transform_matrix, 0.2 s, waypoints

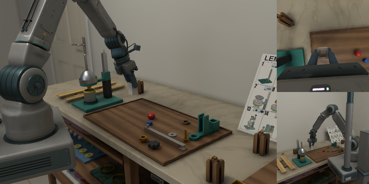R 516 297 119, 33 8 -94, 25 -97 0, 31. Camera 77 -929 486, 34 89 -30, 93 -37 -6
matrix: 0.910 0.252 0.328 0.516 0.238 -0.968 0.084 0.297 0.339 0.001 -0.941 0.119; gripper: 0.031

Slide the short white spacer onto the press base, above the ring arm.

matrix: 0.911 0.254 0.326 0.493 0.239 -0.967 0.085 0.349 0.337 0.000 -0.941 0.199; gripper: 0.021
